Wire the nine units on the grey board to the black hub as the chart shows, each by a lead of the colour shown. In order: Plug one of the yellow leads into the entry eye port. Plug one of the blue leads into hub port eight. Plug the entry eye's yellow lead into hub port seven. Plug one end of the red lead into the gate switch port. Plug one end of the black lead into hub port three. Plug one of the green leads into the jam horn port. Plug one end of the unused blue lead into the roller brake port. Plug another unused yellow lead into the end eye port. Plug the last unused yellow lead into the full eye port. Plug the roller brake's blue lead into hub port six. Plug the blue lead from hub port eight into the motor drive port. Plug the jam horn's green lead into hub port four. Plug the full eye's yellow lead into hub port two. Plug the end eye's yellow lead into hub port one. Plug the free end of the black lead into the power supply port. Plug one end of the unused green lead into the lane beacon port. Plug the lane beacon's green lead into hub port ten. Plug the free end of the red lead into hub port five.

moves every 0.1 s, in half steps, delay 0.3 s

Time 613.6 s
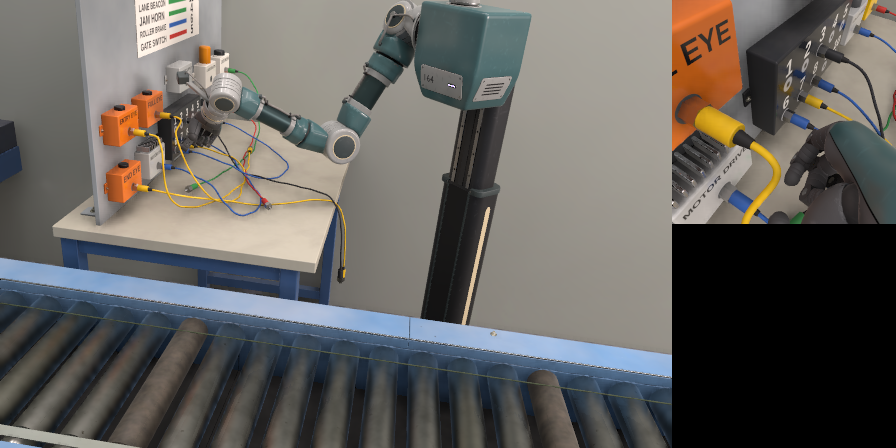C525 R417627613452585481482512598013t518527606i518566607m507544574r490540566l478540559e516620627

R538476499500462503500e523512555
R540478500502462504500
R542480504502462504500
R541486509500460503500
R528502516500460503500
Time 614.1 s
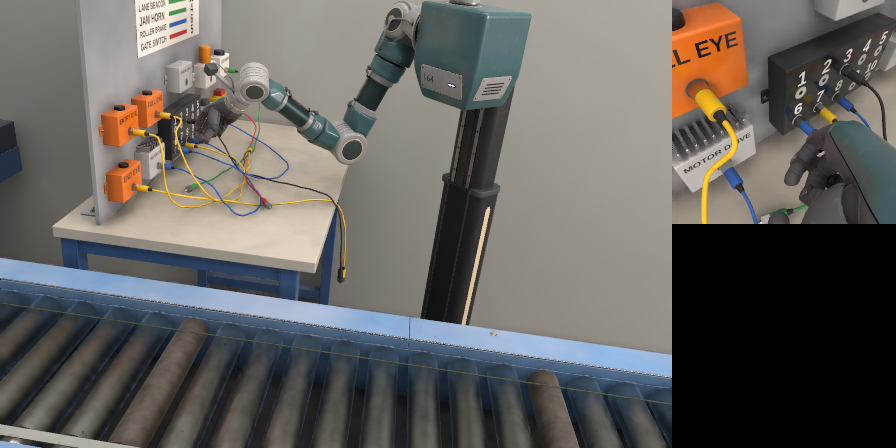C525 R426620613458584466449509586013t518527606i518566607m507544574r490540566l478540559e522624643

R513520523500462503500
R501538521500462503500
R499546514500462503500e525492569
R497550510501462506500
R498550506501462506500
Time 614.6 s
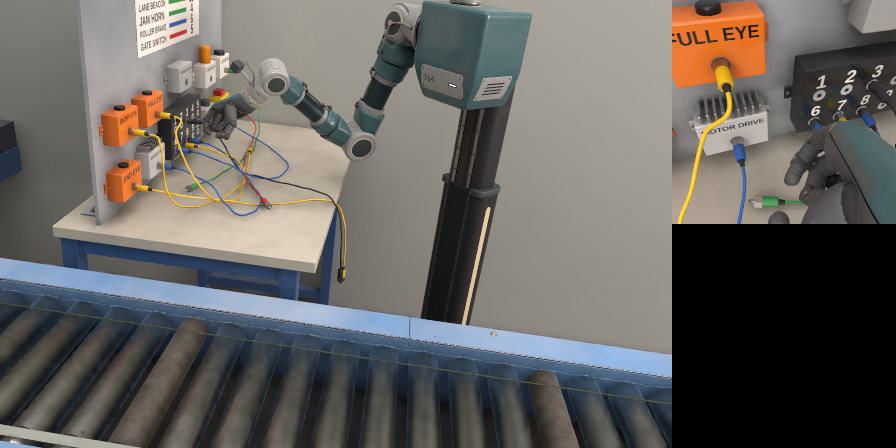C525 R433621616470584454423506563013t518527606i518566607m507544574r490540566l478540559e530625659

R498550506499462504500
R499550504499462504500
R501552506501462506500
R501552506501464506500
R502550504500476503500
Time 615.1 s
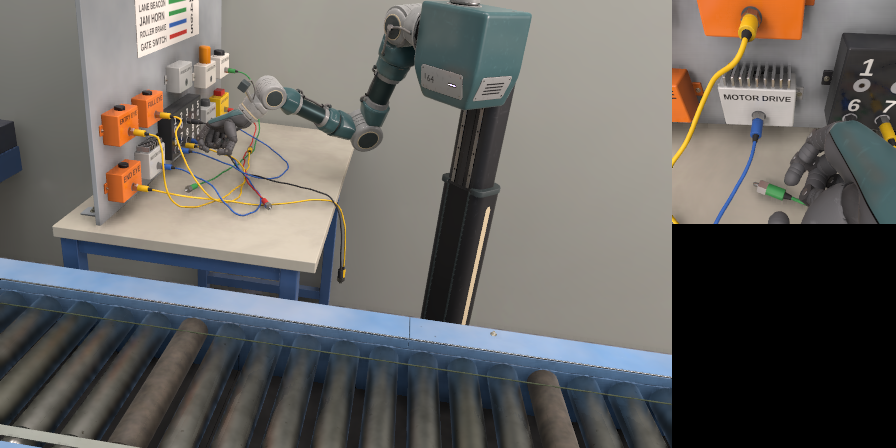C525 R432634618484583447406503533013t518527606i518566607m507544574r490540566l478540559e534621674

R502546501
R503528500500498500500
R503510500
hold
hold
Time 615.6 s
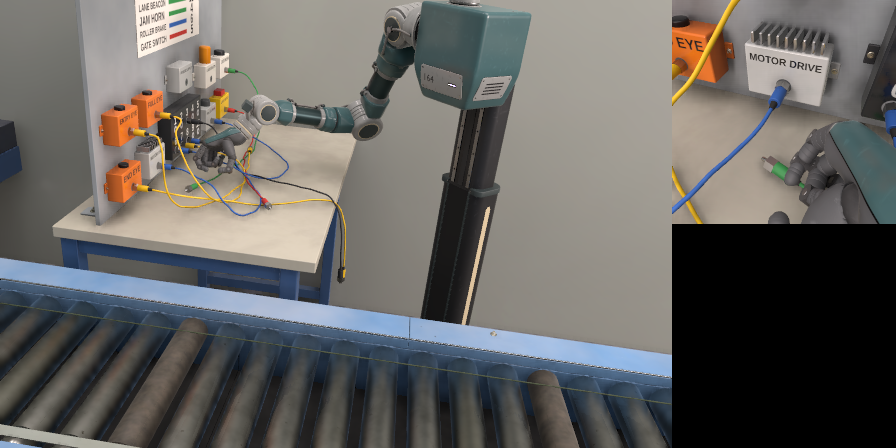C525 R432647619493583445401500512013t518527606i518566607m507544574r490540566l478540559e534618680

R496496502500506500500
R489492504500514500500
R481488508500524500500
R476490512500530500500
R472496514502532501500
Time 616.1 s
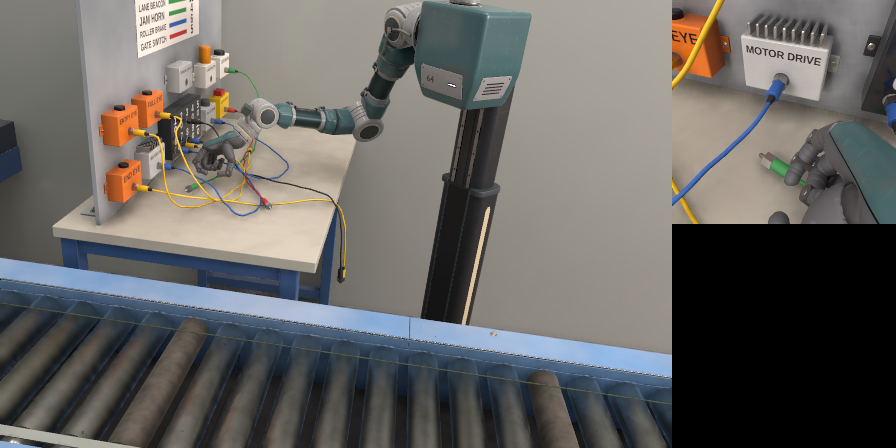C525 R431648620491583445401500516013t518527606i518566607m507544574r490540566l478540559e534619679

R472502514502532501500
R477504510502526501500
R484504508500520500500
R492502504
hold
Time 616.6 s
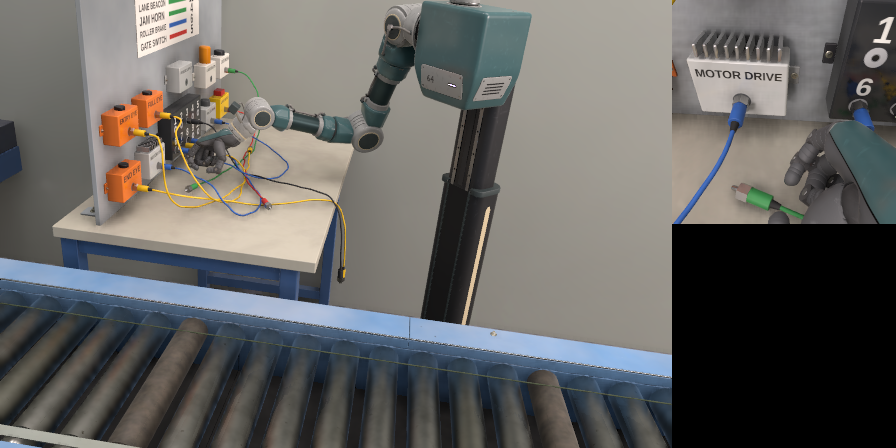C525 R423647623477583450409500541013t518527606i518566607m507544574r490540566l478540559e534624667

hold
hold
R491522476
R480546454500498500500
R483552459
R495538484
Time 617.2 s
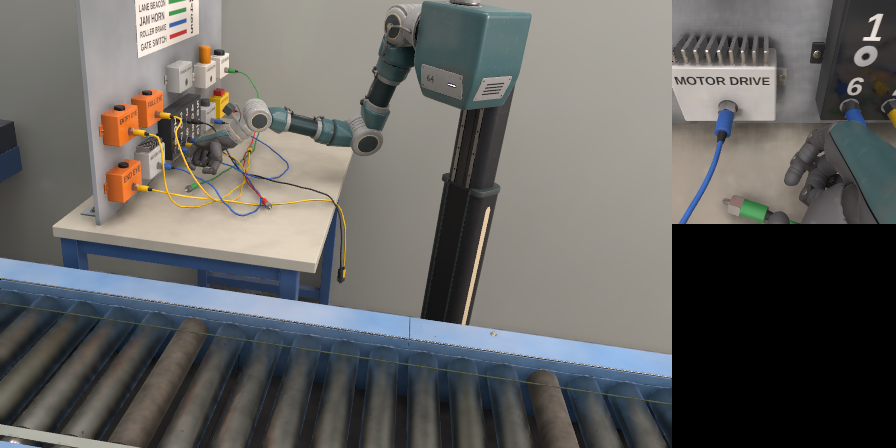C525 R421649622475583450411500545013t518527606i518566607m507544574r490540566l478540559e533625664

R503518500
hold
hold
hold
R506498499t500503500i500498500
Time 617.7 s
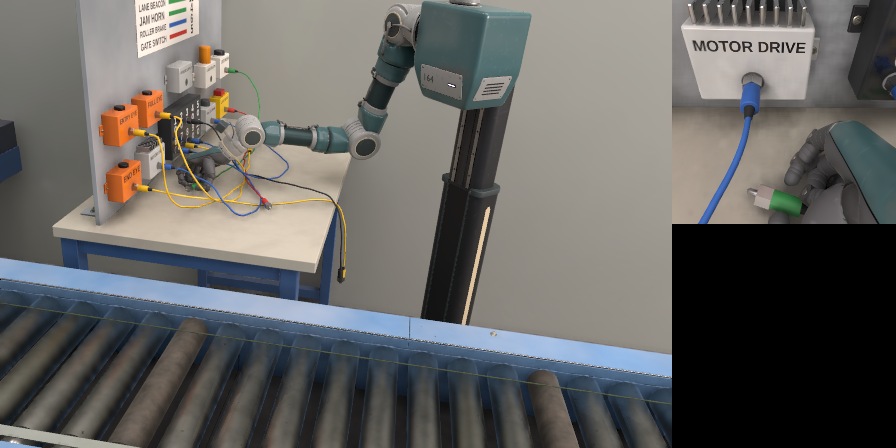C525 R419657617476583450410500544013t518527606i518566607m507544574r490540566l478540559e532625659

R507496500t500505500i500496500
R507496500i500496501
Rt500503500i500496501
Rt500502500i501495500
Ri501495500
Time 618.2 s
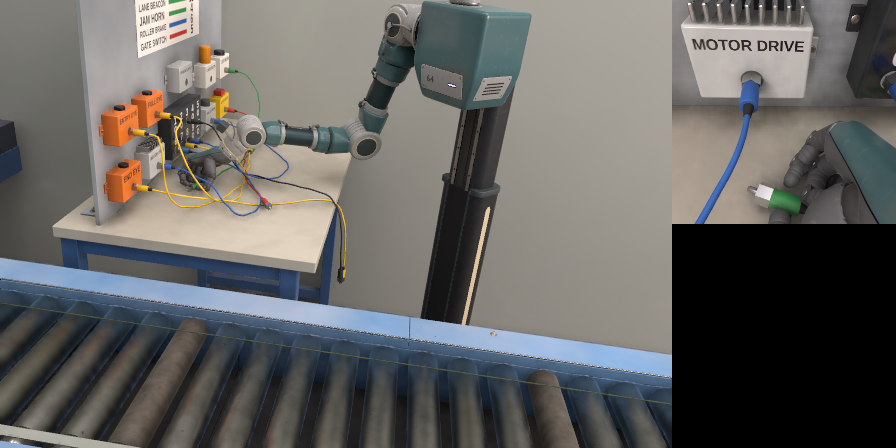C525 R419657617476583450410500544008t518531606i518563607m507544574r490540566l478540559e532625659

Ri501495500
Rt500503498i500496498m500500499r500500499
Rt501509496i501491495m500500497r500500497l501500498
Rt501512494i502489493
Rm500500497r500500497l501501497
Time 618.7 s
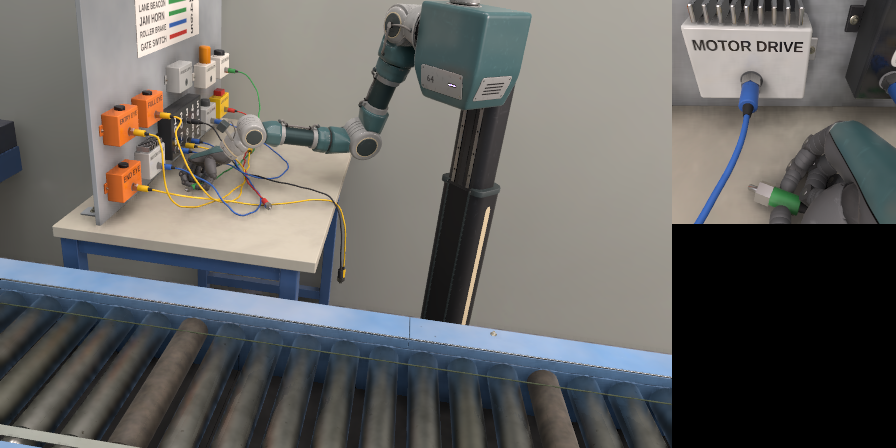C525 R419657617476583450410500545004t517532607i519558608m507544574r490540566l478540559e532625659

Rt501512495i502489494m500500497r500500497
R503496500t502515493i503486492m500500497r500500497l500500498
R503480502t503524485i505478484m500500497r500500497l500500498
R506460509500502500500t505530478i507473476m500500497r500500497l500500498
R511434518498514499500i507472475m500500497l500501498e501498506
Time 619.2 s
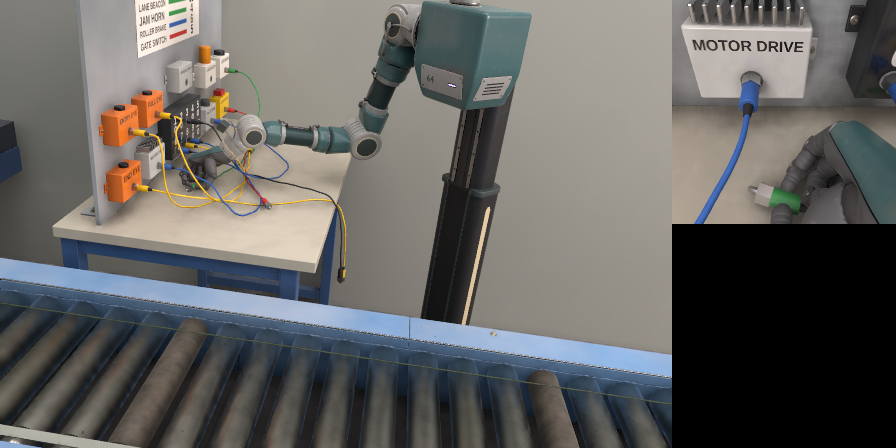C525 R419657617476583450410500545002t517534606i518558608m507544569r490540561l479540556e532625659

R518418529494528495500t504527480i506473478m500500497r500501498l500501498
R526412538492536494500t504523484i506476482m500500497r500501498l500501498
R532418544492538494500t503522486i505476483l500501498
R536426552490538493500t504525482i506474479m500501498r499501499
R539432558490538493500t504527479i507472476
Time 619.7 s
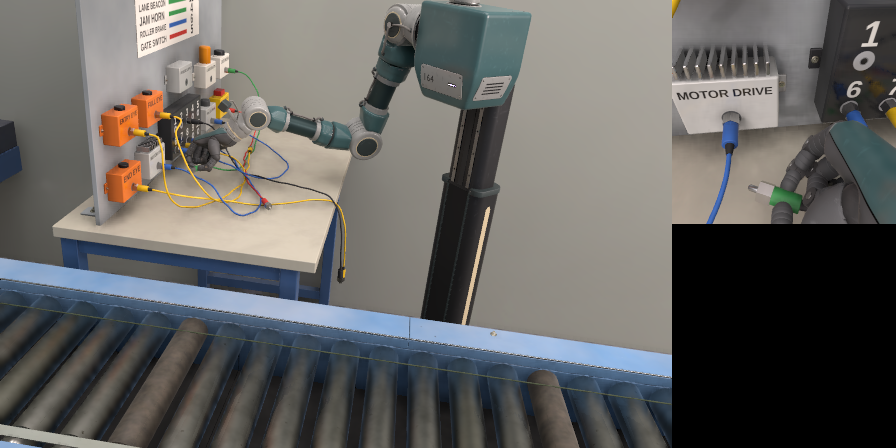C525 R422641623470582452419505558001t517535606i518558609m507544564r491540558l478541552e533626658

R543440563490538493500t505530476i508471473r499502499
R545446567492538494500e504502495
R541456572492538494500t505529477e497500500
R535462577492536491500e492498501
R523474583492536491500e484496501
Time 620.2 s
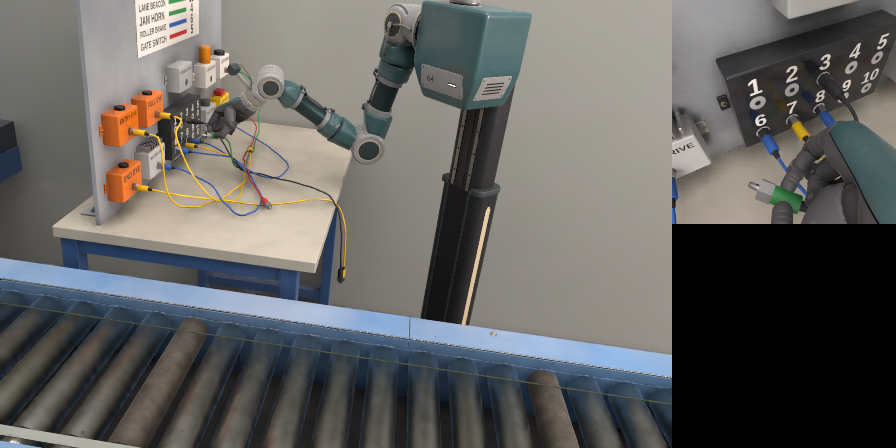C525 R432624639459580457444515581001t517536606i518559609m507545562r490542556l478542551e536627654

R513484585490538493500e480494503
R502496587490538493500t505527479i508471475
R490506583490538493500t504524483i507474479m500501499r500501499l500500499
R471516574493538492500t503520487i506477483m500501498r500501498l500501498
R455522562493538492500t502516490i504480486
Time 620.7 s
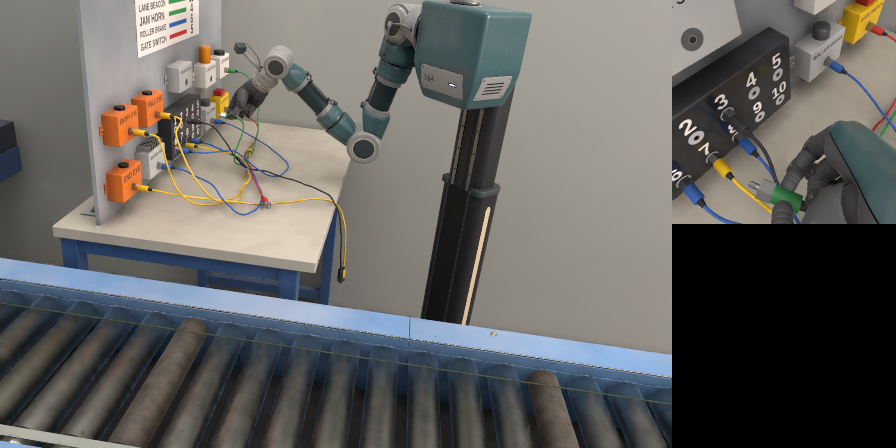C525 R436618660451580465474526593001t517536606i518559609m507545562r490542556l478542551e532626654

R441526548493536492500t502517489r500501499e435478496
R435530533492532494500t502520487i505478484m500500501r500500501l500499501e434474495
R447522520495520496500t503522485i505477482
R467512510t503525483i505475479
R485506503t504527480i507473476m500499501
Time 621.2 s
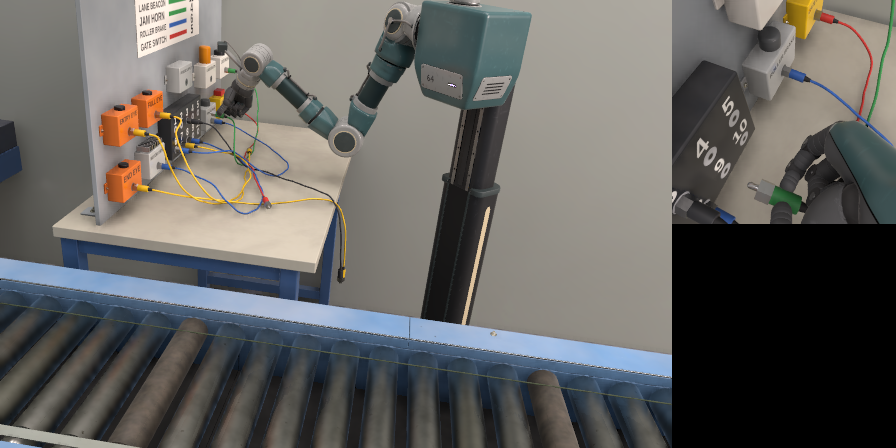C525 R423625676447581475507534594002t518535606i519558609m507546561r490544554l478543549e518622652

R492504501502500501500
Rt504526482i507474478l501500500
Rt503522486i506476482m500501499r500501499
Rt502518489i505480486m500501498l500501499
Rt502514492i504483489m500501499
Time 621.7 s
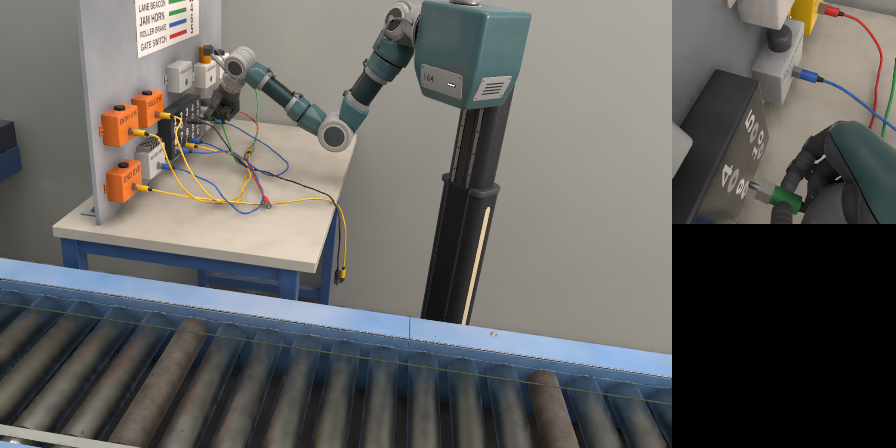C525 R417627677447581476510534593001t518535606i518558609m507545562r490543555l478542550e514620652

hold
Rm500499501r500500501l501499501
R503498500
Rt502516491i504483488m500499501
hold
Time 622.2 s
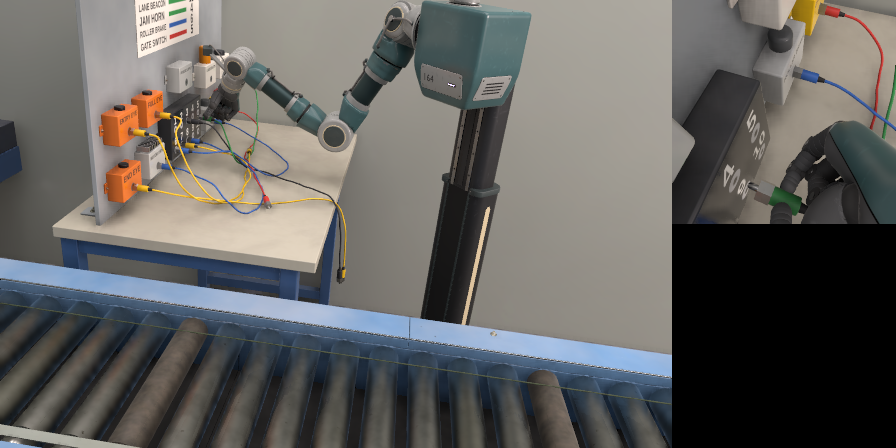C525 R417627677446581476510534593002t518534607i518558609m507546561r490544555l477543550e514620652

Rt502517490i504482487
hold
Rr500499500
hold
hold
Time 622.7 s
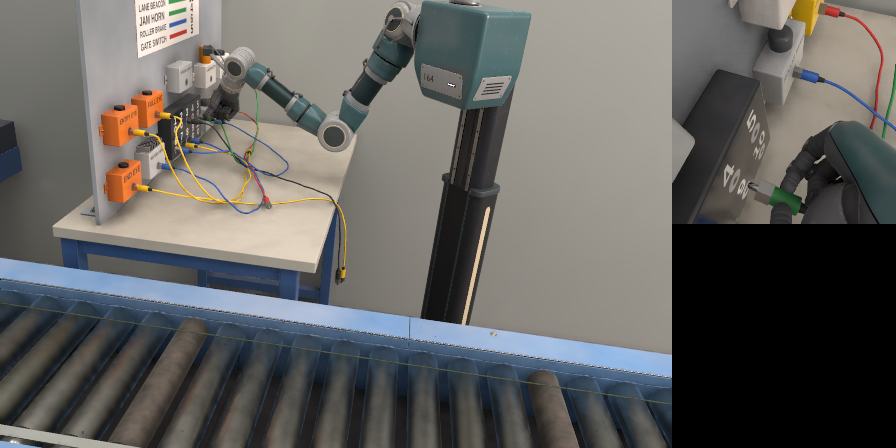C525 R417627677447581476510534593002t518534607i518558609m507545562r490544556l478542551e514620652

hold
hold
hold
hold
hold
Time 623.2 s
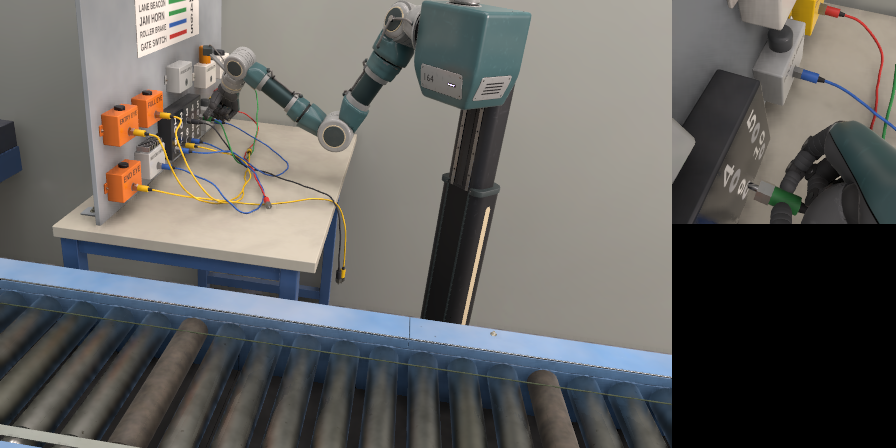C525 R417627677446581476510534593002t518534607i519558609m507545562r490543556l478542551e514620652

R499498502489496492500
R493496502479492484500
R489494504475492481500t502518489i504481486m500500501
R492496504475492481500
R496496502484494488500
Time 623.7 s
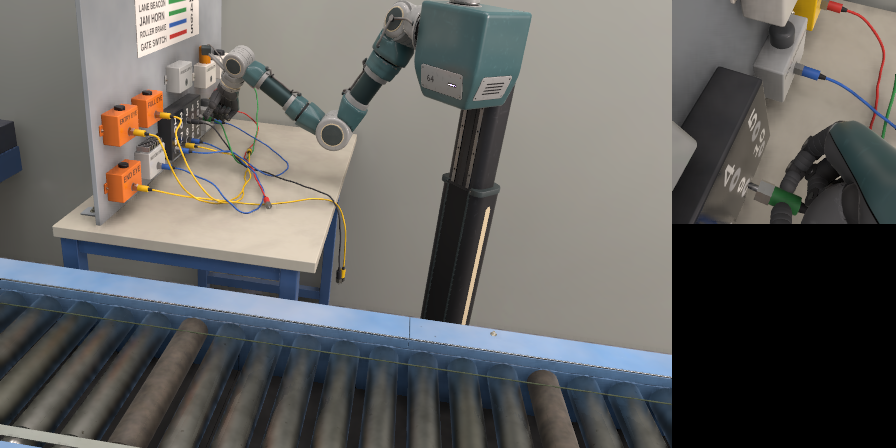C525 R417627677452582469510540591002t518534607i519558609m507545562r490543556l478542551e510618653

hold
hold
R504496498500500500500
hold
hold
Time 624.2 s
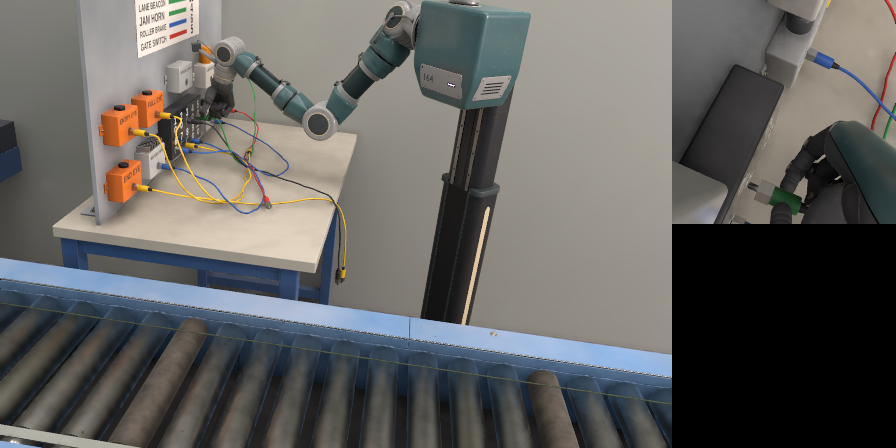C525 R415627678461582458510549586002t518534606i519558609m507545563r490543556l478542551e504613654

hold
hold
R500498503499500502500
R496498502500500503500
R493498502
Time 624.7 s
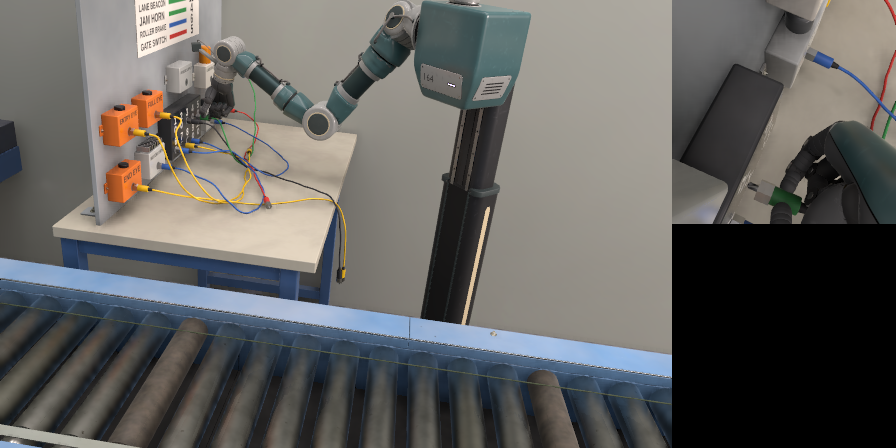C525 R415627677461582458510550586002t518534606i519558609m507545563r490543556l478542551e504613654

R493498500
R493498500t502520488i505479484
R490498500t503522486i505477482
R491496498t504525483i506475478
Rt505528480i507473475
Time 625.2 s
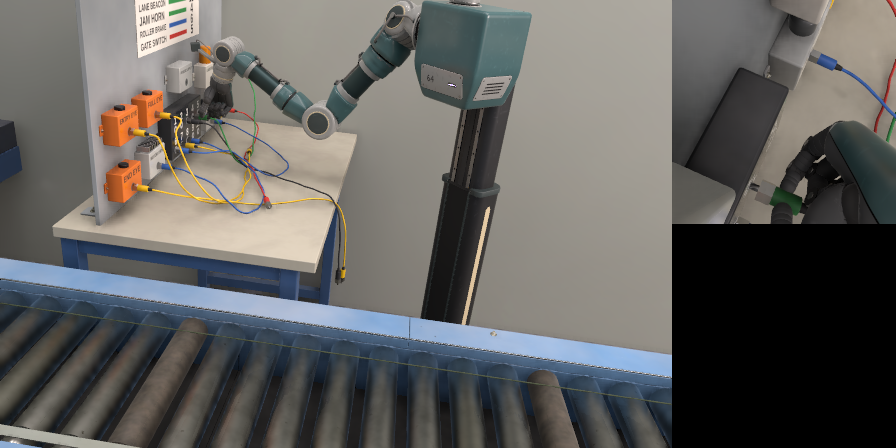C525 R414627678460581458510550586002t517535606i518558609m507545563r490543556l478542551e503613654

Rt506530478i508471473
hold
Rt506529478
Ri508470472
R493498500
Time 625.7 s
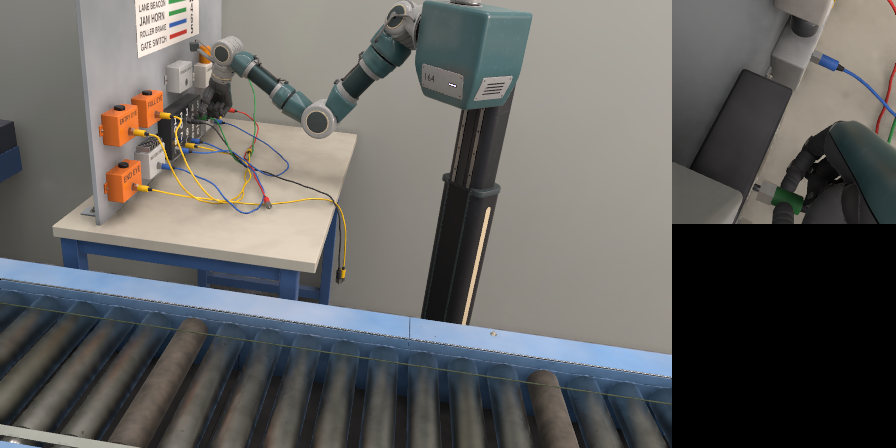C525 R413627678460581458510550586001t516536606i518559609m507545563r490543556l478542551e503612654

R490498500
R487498500
R484498501
R483496499t506527480
R481494495t507527478i508469475
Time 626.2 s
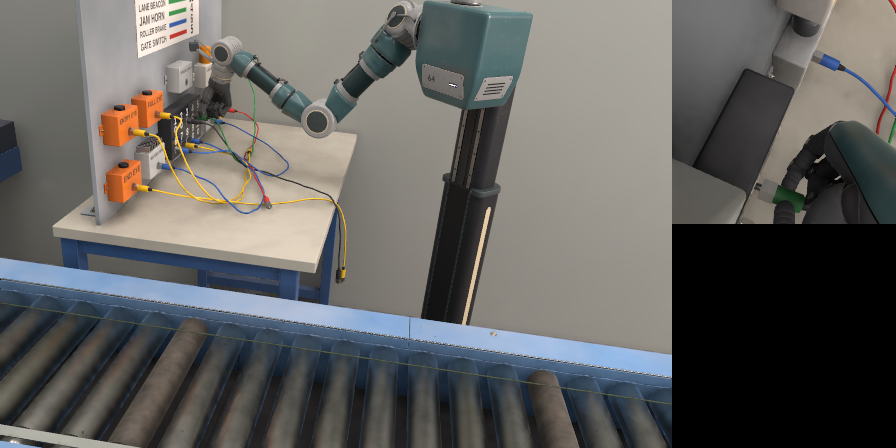C525 R413627678460581458510550586000t516537606i518560608m507545563r490543556l478542551e502612654

R481496495
R481496498
R484498501
R488496499
hold
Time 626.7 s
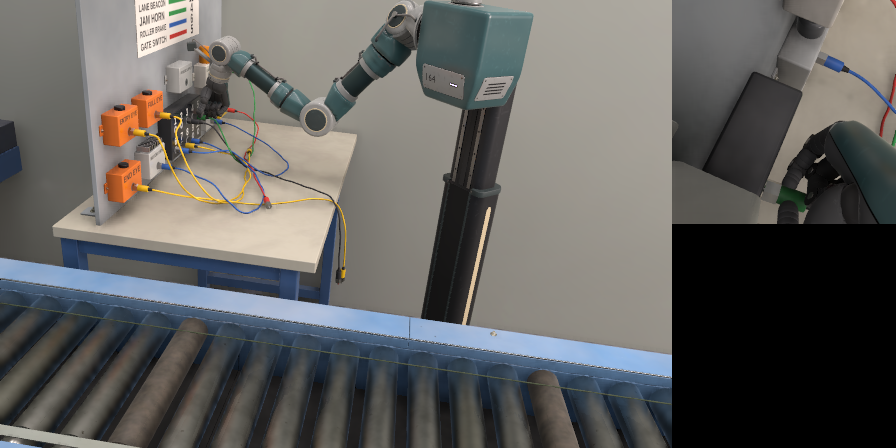C525 R411627678460582458511550586000t513538605i518561608m507545563r490543556l478542551e501611654

hold
R494498501t505516490i504480489
R502500504t500502499i500497499
R502502504t500499500i500501500
Ri500502500
R503500500t501499499i500503500
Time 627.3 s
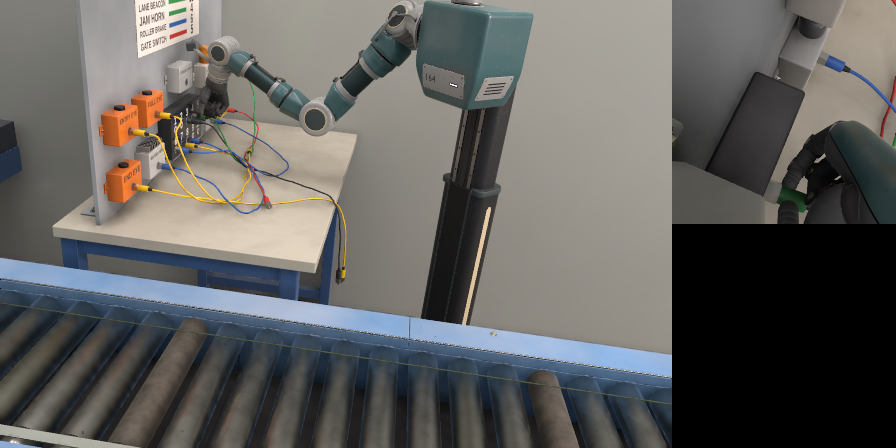C525 R411627678460581458511550586000t514537605i518560609m507545563r490543556l478542551e501611654

R507498500t501499500i500503500
R513492503t502495500i499504499m500499504r500499502l500499501
R518484506t504494501i500501499m500499506r500498506l501498505
R524474511m500500506r500499505l500498504
R527468513t502499501i500499500m499500506r500499503l501499506
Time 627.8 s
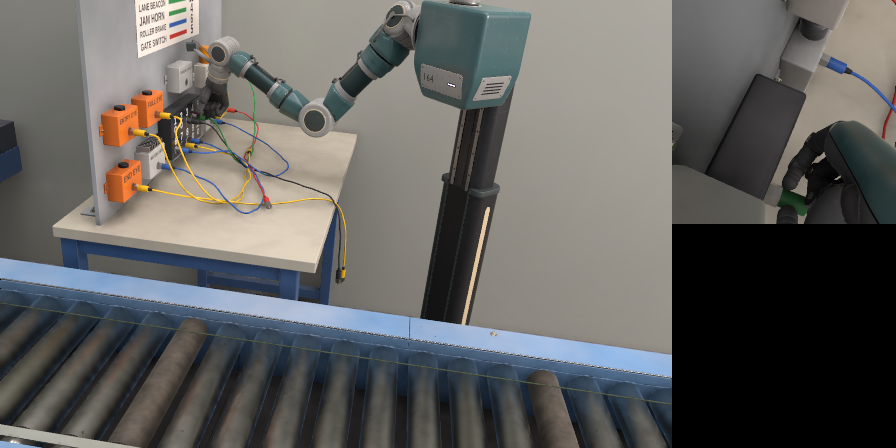C525 R411627678460581458510550586005t513534606i518563608m507545563r490543556l478542551e502612654

R518476509t501501500m499500505r500500502
Rm500500504l501499504
Rm500500502r500500502l500500502
Rr500500502
Rm500500501l500500501
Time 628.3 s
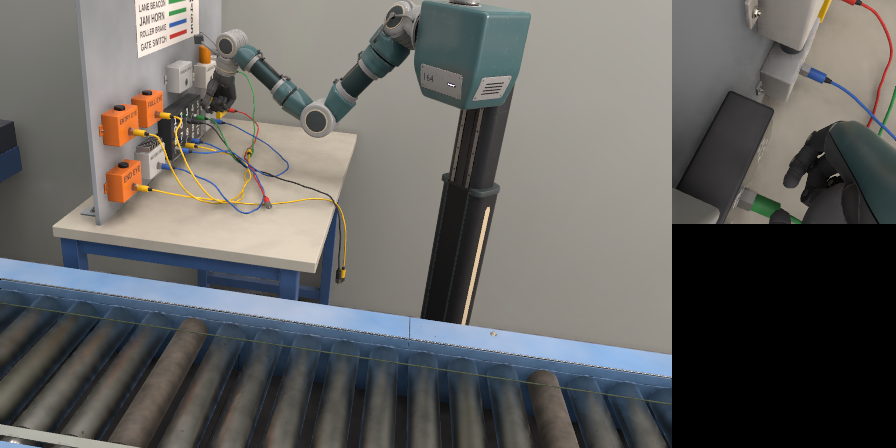C525 R416622681460581458510550586010t517529606i518564608m506544572r490541562l479540558e502612656

Rr500500502
hold
hold
Rr500499501
hold
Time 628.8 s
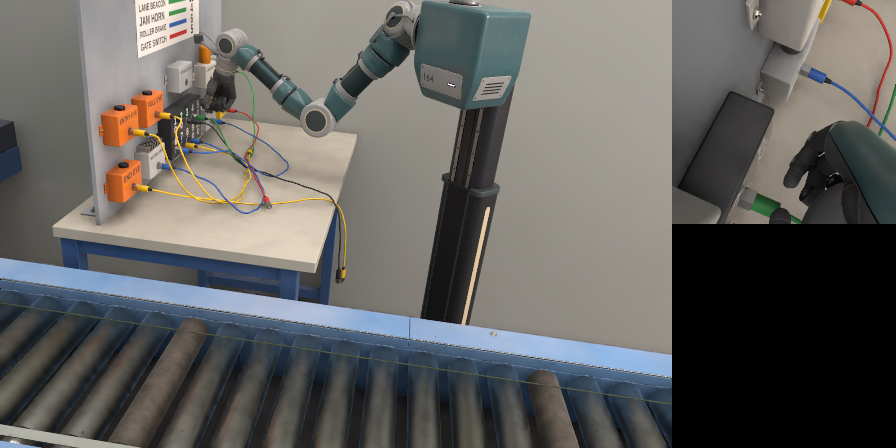C525 R416622681460581458510550586009t517530606i518564608m506544574r490541565l479539560e502612656

hold
hold
hold
hold
hold
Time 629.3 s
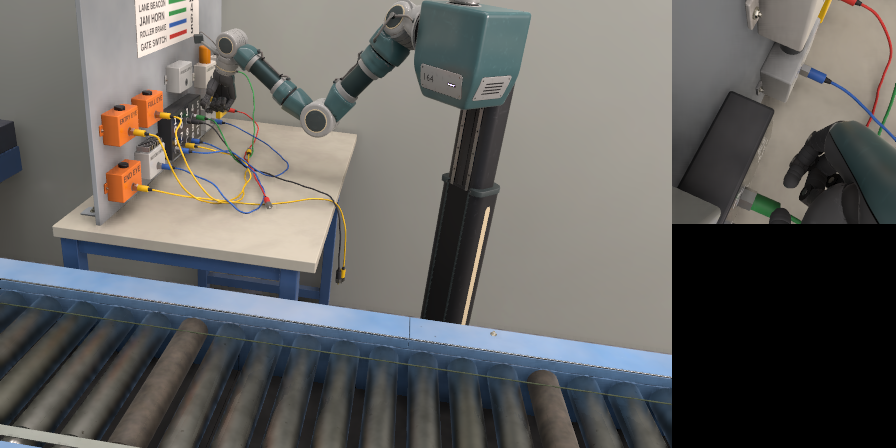C525 R416622681460581458510550586009t517530606i518564608m506544574r490540566l479539560e502612656

hold
hold
hold
hold
hold
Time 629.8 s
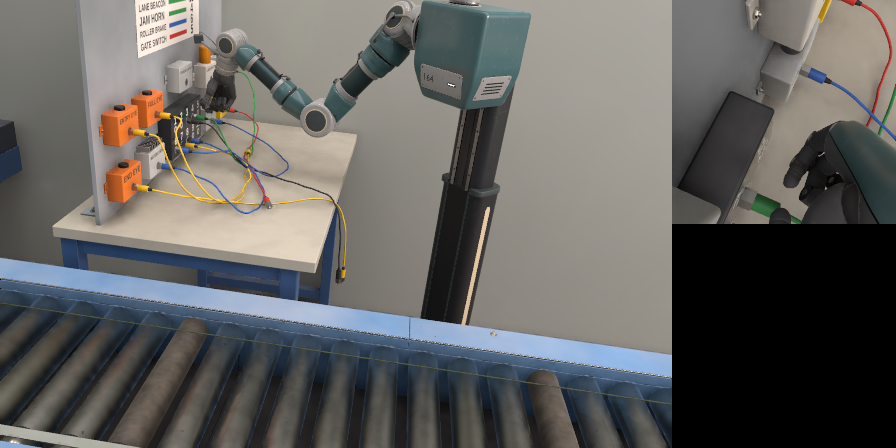C525 R416622681460581458510550586009t517530606i518564608m506544574r490540566l479539560e502612656

hold
hold
hold
hold
hold
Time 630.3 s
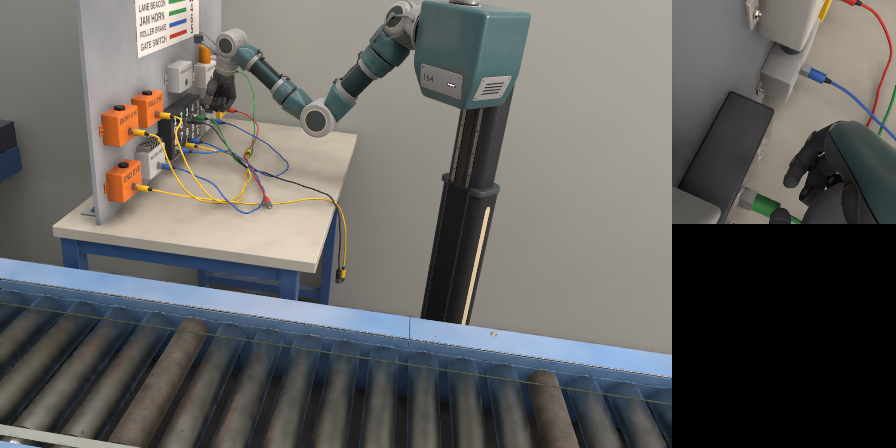C525 R416622681460581458510550586009t517530606i518564608m506544574r490540566l479539560e502612656

hold
hold
hold
hold
hold
